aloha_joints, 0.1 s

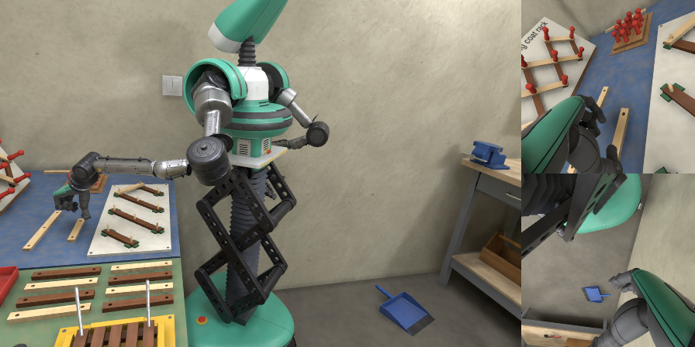R joints -55 10 0 132 0 -109 0, -55 -262 -18, -94 -18 -28, 29 -4 -95, 96, tips 15 -12 123, 21 106 124, 4 106 125, -13 107 122, -28 104 102. L joints -49 44 42 111 76 -48 -29, 301 495 52, 2 0 -100, -99 17 -2, 23, tips 17 -21 106, 16 -74 107, 6 -43 73, -10 -40 65, -21 -39 59. Torso joints 317. Base. Camera -528 1099 557, 36 -87 -34, -91 -41 9
[-0.853, 0.770, 0.730, 1.938, 1.321, -0.838, -0.504, 0.24, 0.017, -0.021, 0.106, 0.016, -0.074, 0.107, 0.006, -0.043, 0.073, -0.010, -0.040, 0.065, -0.021, -0.039, 0.059, -0.962, 0.183, -0.004, 2.297, 0.000, -1.907, -0.002, 1.00, 0.015, -0.012, 0.123, 0.021, 0.106, 0.124, 0.004, 0.106, 0.125, -0.013, 0.107, 0.122, -0.028, 0.104, 0.102, 0.317, 0.000, 0.000, 0.000]

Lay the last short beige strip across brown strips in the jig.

[-0.846, 0.725, 0.715, 1.997, 1.120, -0.816, -0.234, 0.19, 0.017, -0.023, 0.107, 0.017, -0.070, 0.108, 0.006, -0.043, 0.075, -0.010, -0.040, 0.066, -0.021, -0.038, 0.060, -0.962, 0.183, -0.004, 2.296, 0.000, -1.907, -0.002, 1.00, 0.015, -0.012, 0.123, 0.021, 0.106, 0.124, 0.004, 0.106, 0.125, -0.013, 0.107, 0.122, -0.028, 0.104, 0.102, 0.317, 0.000, 0.000, 0.000]
